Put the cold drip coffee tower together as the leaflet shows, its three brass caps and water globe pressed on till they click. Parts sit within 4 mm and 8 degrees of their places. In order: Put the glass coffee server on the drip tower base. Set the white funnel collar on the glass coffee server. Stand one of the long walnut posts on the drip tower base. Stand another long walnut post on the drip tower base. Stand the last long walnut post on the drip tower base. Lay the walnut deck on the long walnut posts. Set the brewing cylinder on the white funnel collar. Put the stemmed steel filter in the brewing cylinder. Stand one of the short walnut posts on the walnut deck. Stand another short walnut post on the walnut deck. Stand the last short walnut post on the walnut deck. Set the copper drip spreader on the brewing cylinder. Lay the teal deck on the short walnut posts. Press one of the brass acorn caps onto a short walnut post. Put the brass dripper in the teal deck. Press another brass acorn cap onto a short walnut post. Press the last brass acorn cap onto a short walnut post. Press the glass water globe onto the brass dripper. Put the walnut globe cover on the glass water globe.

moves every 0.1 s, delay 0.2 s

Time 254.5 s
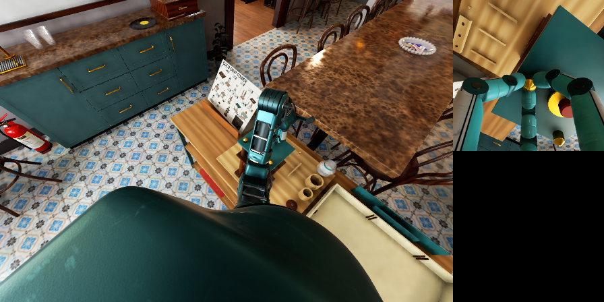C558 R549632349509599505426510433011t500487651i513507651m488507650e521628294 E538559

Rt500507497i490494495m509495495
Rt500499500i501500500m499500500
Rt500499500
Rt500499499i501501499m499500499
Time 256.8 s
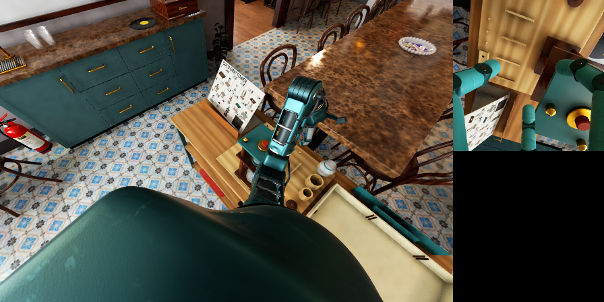C558 R573624347509599505411511455080t500451653i542524653m458524653e534620298 E538559

R556503495502516499500
R555504495502515499500
R551504496502514499500
R547503496502512498500
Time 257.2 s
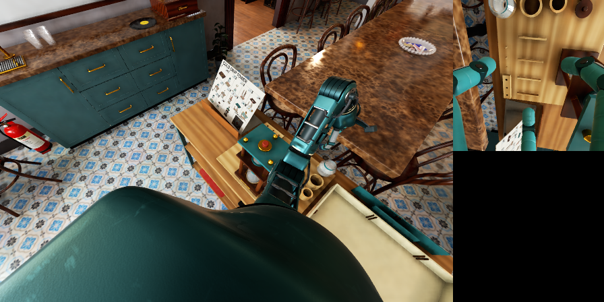C558 R597625345511599506403512479089t500447653i546526653m454526652e546614297 E538559

R536502497502508498500
R526501498501505499500
R513501499
R505500500501501499500
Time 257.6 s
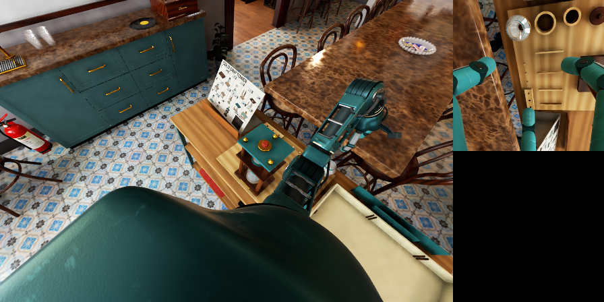C558 R616627343513599506401513496089t500447653i546526653m454526652e554607297 E538559

hold
hold
hold
R499500500
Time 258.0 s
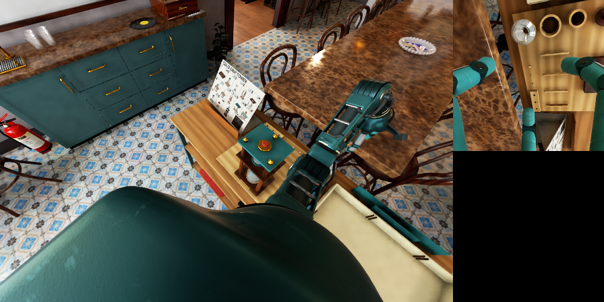C558 R620627343513599507401514498089t500447653i546526653m454526652e556606296 E538559

R499501500
R500505500e500504501
R500510500e500510501
R500515500e500515501
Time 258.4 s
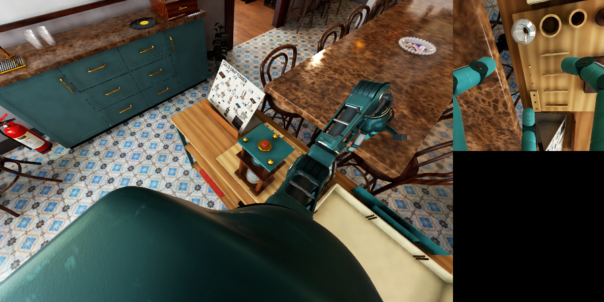C558 R619627343514599507401514498089t500447653i546526653m454526652e556606296 E538559

R500519500e500519500
R500524500e499522500
R500526500e499523499
R500524500e499521500
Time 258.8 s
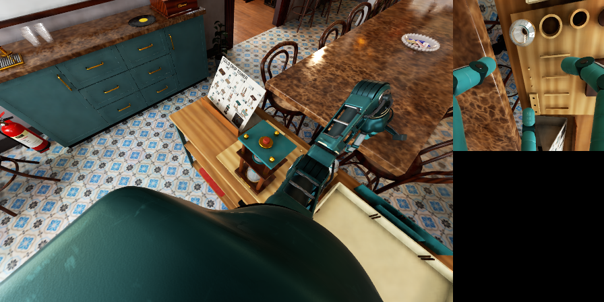C558 R619628343514599507401514498089t500447653i546526653m454526652e556605296 E538559

R500519500e500519501
R500519500e500520501
R500520500e500521501
R500521500e500521501
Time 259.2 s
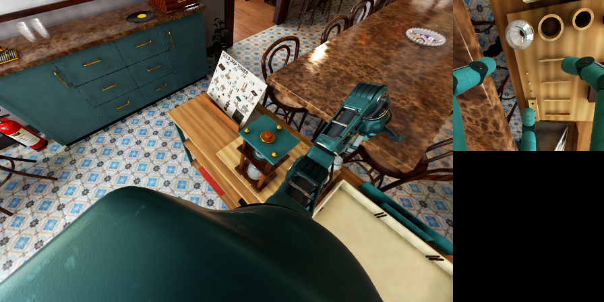C558 R619629343514599507401514498089t500447653i546526653m454526652e556606296 E538559

R500521500e500521501
R500520500e500521501
R500521500e500521501
R500522500e500521500
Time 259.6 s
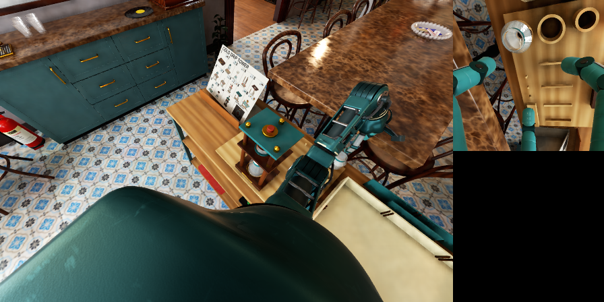C558 R619629343514599507401514498089t500447653i546526653m454526652e556606296 E538559

R500521500e500520500
R500519500e500519501
R500518500e500519501
R500519500e500520501
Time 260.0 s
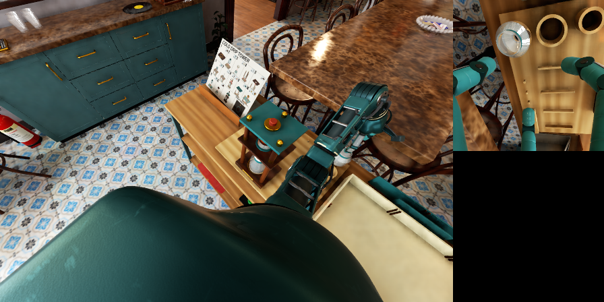C558 R619629343514599507401514498089t500447653i546526653m454526652e556606296 E538559

R500521500e500521500
R500521500e500521500
R500521500e500520501
R500520500e500520501
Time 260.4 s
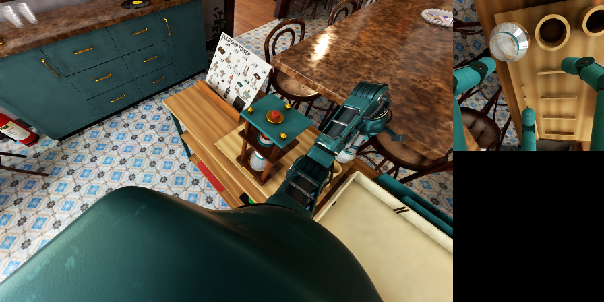C558 R619629343514599507401514498089t500447653i546526653m454526652e556606296 E538559

R500520500e500521501
R500519500e500521501
R500515500e501518502
R500509500e501512502
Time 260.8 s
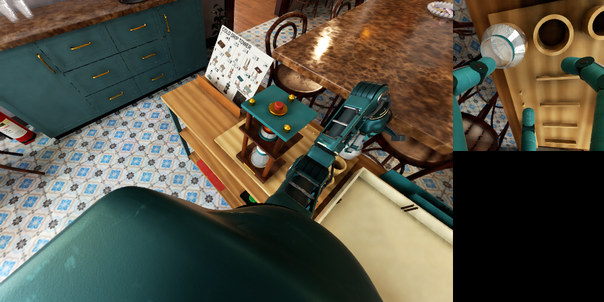C558 R619628343514599507401514498089t500447653i546526653m454526652e556606296 E538559

hold
hold
R499501500
hold
